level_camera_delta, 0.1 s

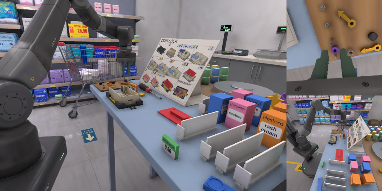R -98 205 976, 0 100 0, -92 0 -39, 20. Base. Camera 266, 1 33 94, 100 -3 0

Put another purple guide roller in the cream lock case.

R499513501501500500508 B500500500
